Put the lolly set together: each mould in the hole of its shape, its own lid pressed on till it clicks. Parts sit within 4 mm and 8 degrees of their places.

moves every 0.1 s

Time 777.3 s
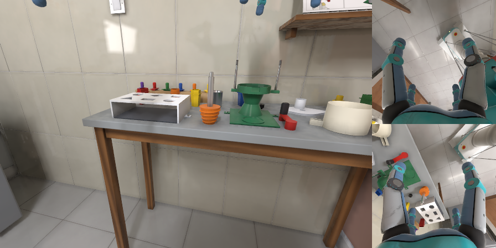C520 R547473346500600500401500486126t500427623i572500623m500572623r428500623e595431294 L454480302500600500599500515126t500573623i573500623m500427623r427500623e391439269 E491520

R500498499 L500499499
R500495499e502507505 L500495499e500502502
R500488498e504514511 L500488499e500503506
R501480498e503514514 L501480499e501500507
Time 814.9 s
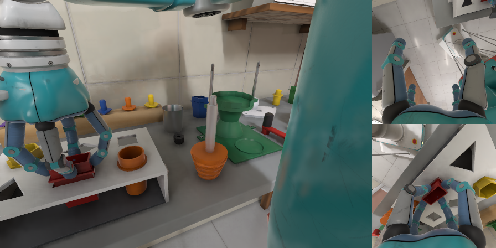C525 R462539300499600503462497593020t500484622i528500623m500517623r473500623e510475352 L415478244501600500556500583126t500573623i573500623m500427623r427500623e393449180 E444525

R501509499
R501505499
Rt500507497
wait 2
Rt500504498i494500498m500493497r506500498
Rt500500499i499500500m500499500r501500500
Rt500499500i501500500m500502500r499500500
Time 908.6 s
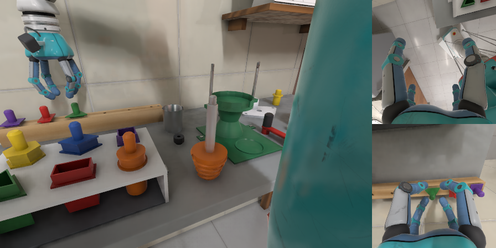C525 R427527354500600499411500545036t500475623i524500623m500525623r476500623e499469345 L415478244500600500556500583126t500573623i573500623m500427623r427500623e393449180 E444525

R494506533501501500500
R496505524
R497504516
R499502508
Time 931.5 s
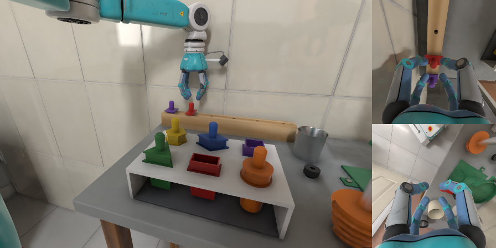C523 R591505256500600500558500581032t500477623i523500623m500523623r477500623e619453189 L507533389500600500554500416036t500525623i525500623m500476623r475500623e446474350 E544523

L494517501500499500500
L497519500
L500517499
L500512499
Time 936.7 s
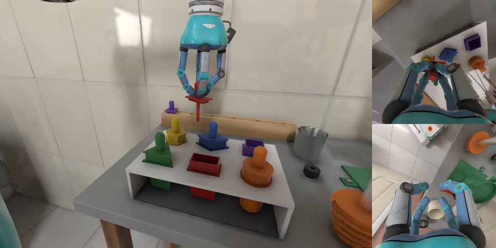C523 R591505256500600500558500581032t500477623i523500623m500523623r477500623e619453189 L508518336496600499600504506010t500508623i511500623m500486623r488500622e439465350 E544523

L502497464501482500500i467498471r533498472
L502497464500482500500i467498472r533498473
L502498465500481500500t500477484i467498472r533498473
L503498466500482500500i467498472r533498473e517496500
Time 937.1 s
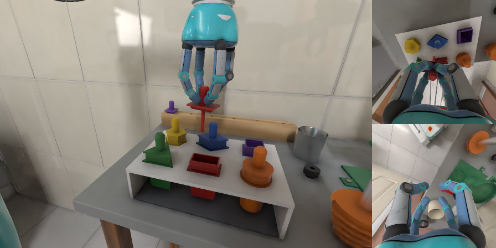C523 R591505256500600500558500581032t500477623i523500623m500523623r477500623e619453189 L509517323496600499595504530010t500508623i511500623m500486623r488500622e445465350 E544523

L502501471500484500500i467498472r533498473
L501504479500486499500i467498472r533498473
L500506487500490499500i467498471m499537470r533498472
L500505493500493500500i467498471m499537470r533497472
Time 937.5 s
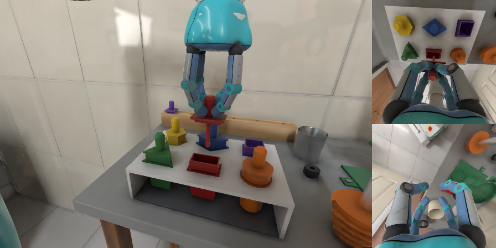C523 R591505256500600500558500581032t500477623i523500623m500523623r477500623e619453189 L510519312497600499586503550010t500509623i511500623m500486623r488500622e450464350 E544523

L500503496i467497471m499537470r533497473
Li467497471m499537470r533497473
Li467497471m499537470r533497473
Li467497471m499537470r533497473
Li467497471m499537470r533497473
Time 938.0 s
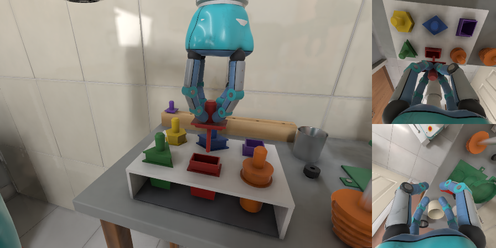C523 R591505256500600500558500581032t500477623i523500623m500523623r477500623e619453189 L510520311497600499584503554010t500509623i511500622m500486623r488500622e451465350 E544523

Li467497471m499537470r533497472
Li467497471m499537470r533497472
Li467497471m499537470r533497472
L499500500i467497471m499537470r533497472
L498510500i467497471m499537470r533497472
L497521500i467497471m499537470r533497472
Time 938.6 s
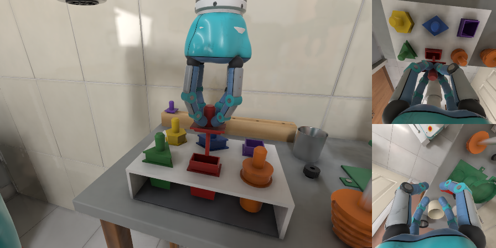C523 R591505256500600500558500581032t500477623i523500623m500523623r477500623e619453189 L510522311497600499584503554010t500509623i511500622m500486623r488500622e451466350 E544523

L498526500499500500500i467497471m499537470r533497472
L499525500i467497471m499537470r533497472
L499520500i467497471m499537470r533497473
L499513499t500478485i467497471m499537470r533497473
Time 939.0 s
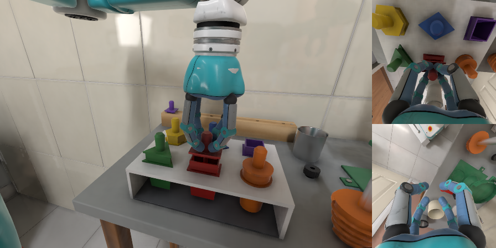C523 R591505256500600500558500581032t500477623i523500623m500523623r477500623e619453189 L510534311497600498584504554010t500509623i511500622m500486623r488500622e451473350 E544523

L499509499i467497471m499537470r533497473
L500507499i467497471m499537470r533497472
L500503500i467497471m499537470r533497472
L500500500i467497471m499537470r533497472
Li467497471m499537470r533497472
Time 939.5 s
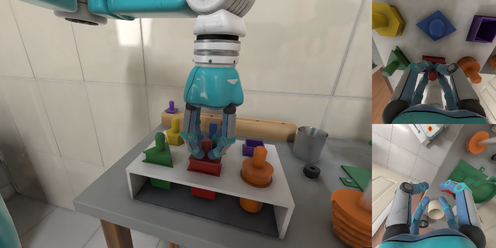C523 R591505256500600500558500581032t500477623i523500623m500523623r477500623e619453189 L510536311497600498584504554010t500508623i511500622m500486623r488500622e451475350 E544523

Li467497471m499537470r533497472
Li467497471m499537470r533497472
Li467497471m499537469r533497472
Li467497471m499537469r533497472
Li467497471m499537469r533497472
L499501500i467497471m499537469r533497472
L499504500i467497471m499537469r533497472
L500507500i467497471m499537469r533496472
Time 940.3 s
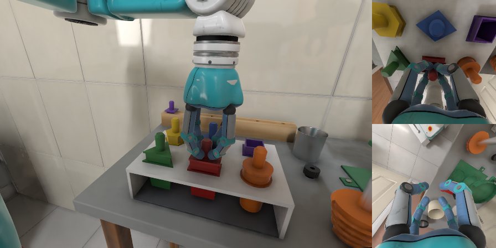C523 R591505256500600500558500581032t500477623i523500623m500523623r477500623e619453189 L510537311497600498584503554009t500508623i511500622m500486623r489500622e451475350 E544523

L500510500i467497471m499537470r533496472
L500512500500499500500t500475482i468500473m500536472r533500473
hold
hold
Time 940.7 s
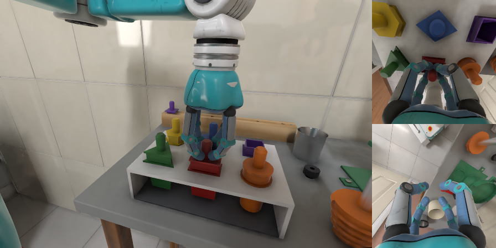C523 R591505256500600500558500581032t500477623i523500623m500523623r477500623e620453189 L510537311498600499584503554009t500508622i511500622m500485623r489500622e451475351 E544523

L500505500
L499499500
L500494500
L500490499
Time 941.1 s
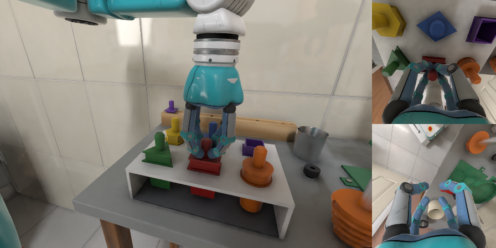C523 R591505256500600500558500581032t500477623i523500623m500523623r477500623e619453189 L510536311497600498584504554009t500508623i511500622m500485623r489500622e451475350 E544523

L499491499
L499495499
hold
hold
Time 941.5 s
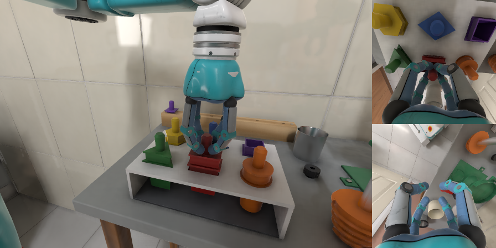C523 R591505256500600500558500581032t500477623i523500623m500523623r477500623e619453189 L510534311497600498584503554009t500508623i511500622m500485623r488500622e450473350 E544523

hold
L499502499
L499505500
L499505500
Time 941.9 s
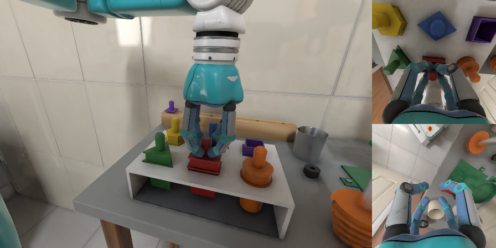C523 R591505256500600500558500581032t500477623i523500623m500523623r477500623e619453189 L509536311497600498584504554009t500508623i511500622m500485623r488500622e450474350 E544523

L500502499t500481487i474500482m500529481r527500481
L500500499t500493496i490500495m500511495r510500495
Lt500501500i501500500m500499500r499500500
Lt500502500i502500500m500498500r498500500
